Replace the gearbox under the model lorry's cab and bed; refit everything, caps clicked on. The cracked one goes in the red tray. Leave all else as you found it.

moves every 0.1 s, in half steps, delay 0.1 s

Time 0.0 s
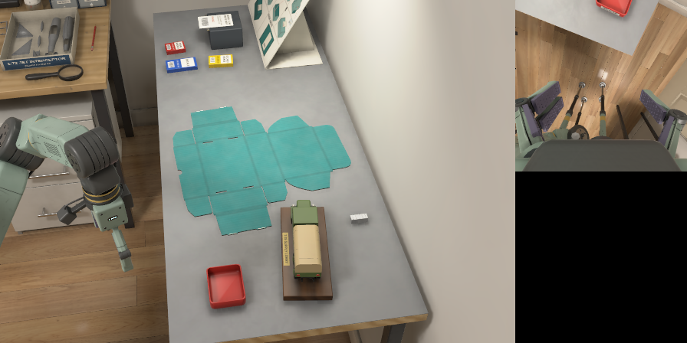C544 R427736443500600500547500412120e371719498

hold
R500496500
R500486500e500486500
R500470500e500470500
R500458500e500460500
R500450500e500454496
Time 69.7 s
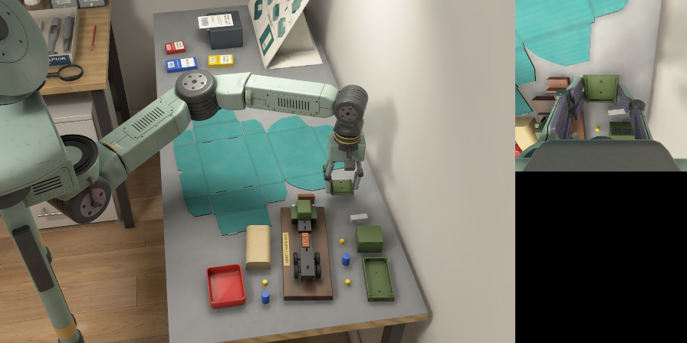C544 R549782528499600499600501500057e461725547

R500544500
R500522500
hold
hold
R500502498500500500512
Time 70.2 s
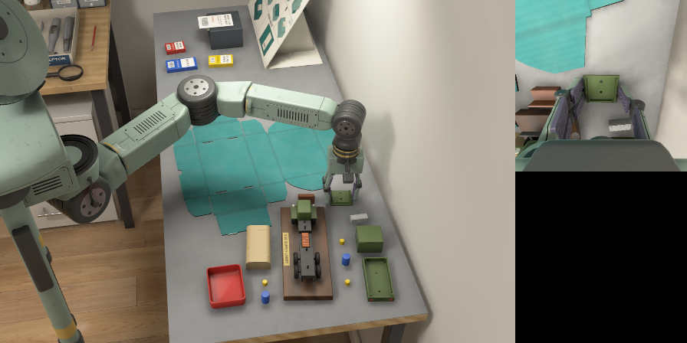C544 R549790528500600500600500500057e461730548

hold
R500502500
hold
hold
hold
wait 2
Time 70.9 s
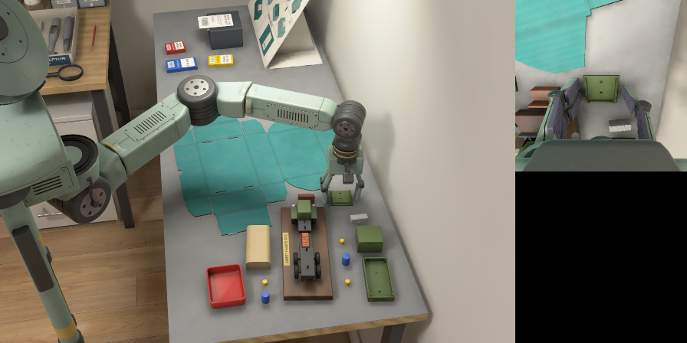C544 R549791528500600500600500500069e461730548

R500484500
R500464500
R500440500
R498428496500500500460
R486424477500500500460
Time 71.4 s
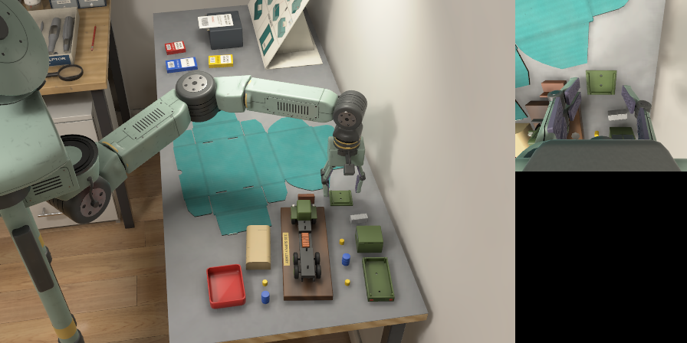C544 R549781528500600500600500500069e460726547

R475432456500500500460
R463448434
R455468423500500502500
R452478417500500502462
R452482417
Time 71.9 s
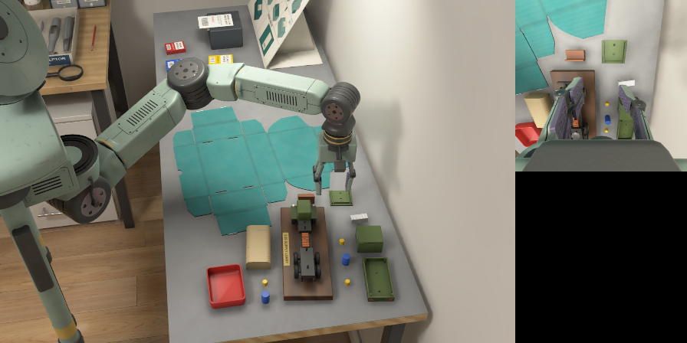C544 R540767512500600500600500500055e457717548

R450484415
R450486413
R452494415
R454508419
R468534444
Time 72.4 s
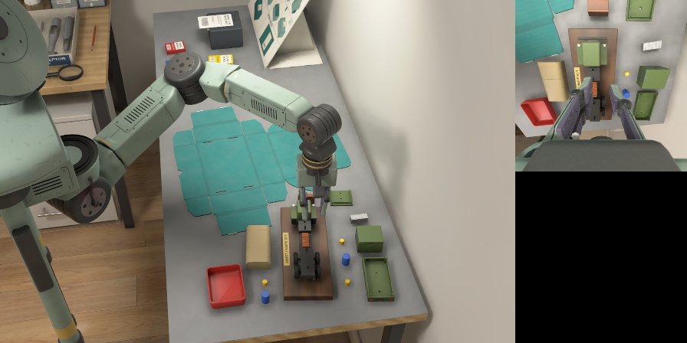C544 R526764489500600501600500500028e457712546

R484556473
R495556492
R500540498
R500520498
R500506500
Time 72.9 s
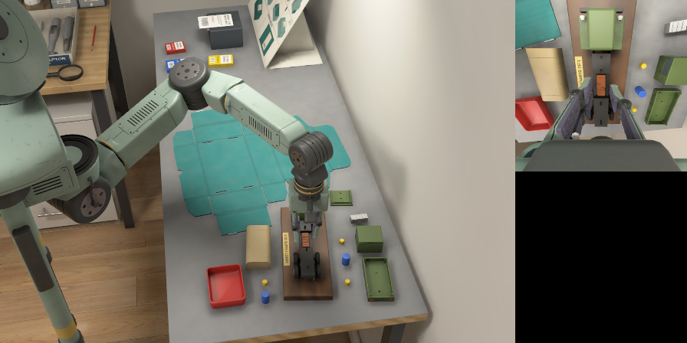C544 R523776483500600500600500500028e459716546

hold
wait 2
R500508502
R500516502
R498518500
R500514500
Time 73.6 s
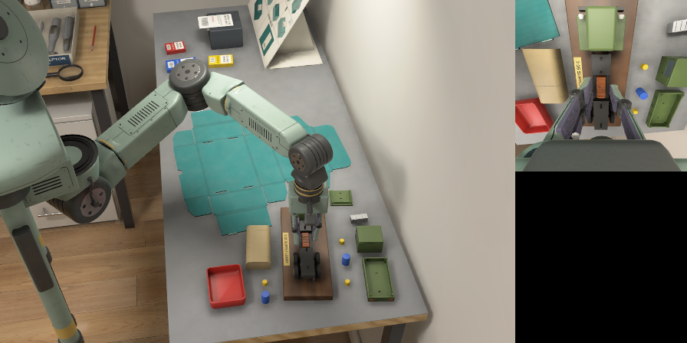C544 R523778484500600500600500500028e459718547

R500508500
hold
hold
R500500500500500500482
hold
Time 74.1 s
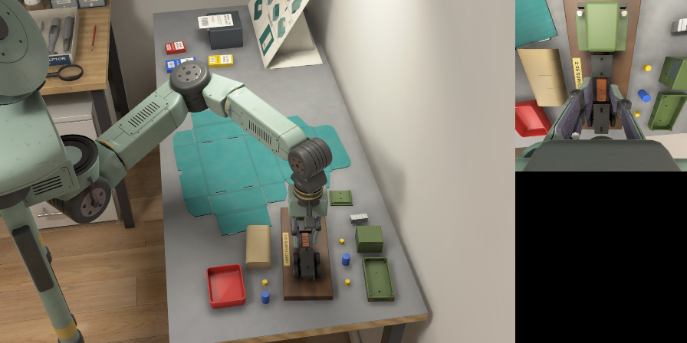C544 R523780484500600500600500500028e459718547

hold
hold
hold
R500500500
hold
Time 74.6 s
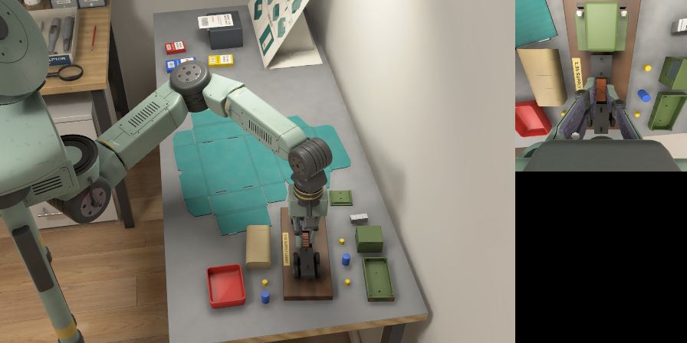C544 R523780484500600500600500500015e459718547

R500500500500500500494
hold
hold
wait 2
R500482500
R500462500
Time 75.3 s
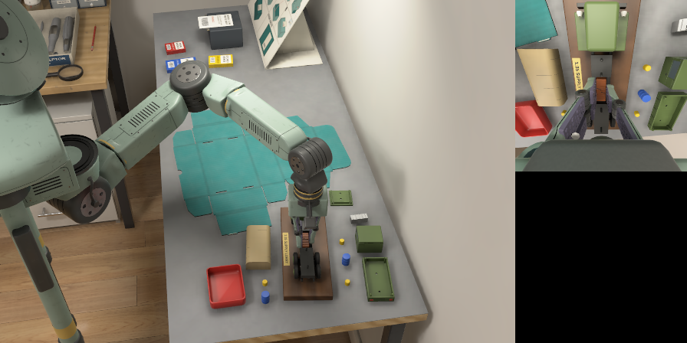C544 R523780484500600500600500500015e459718547

R494442496
R483434491500498500500
R456448475500494500500
R429472461500492500500
R415492454500492502500
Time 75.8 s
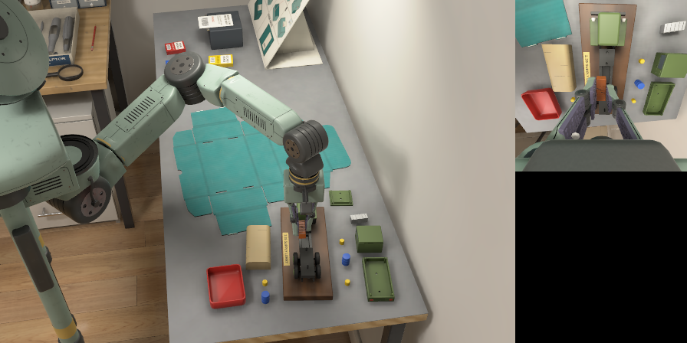C544 R518766481500600500600500502015e456711546

R414504452500492502500
R412510452500492502500e496506506
R410512450498492502500e506524506
R414514452498492502500e508514499
R417518454500492502500e508498493
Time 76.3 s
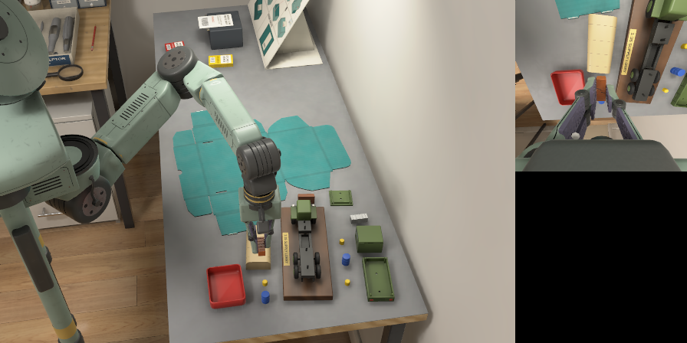C544 R495766468501600500600499510015e454710548

R427528459500494502500
R444538468498494500500
R467540480498496500500
R487534493
R498520498
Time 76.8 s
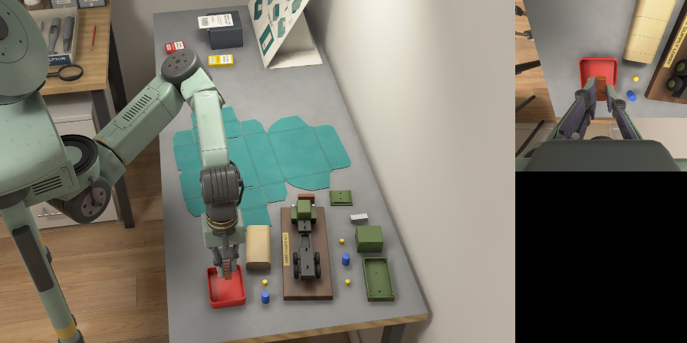C544 R478774458501600500599499515015e456710546

hold
hold
hold
R500512498
R498524494
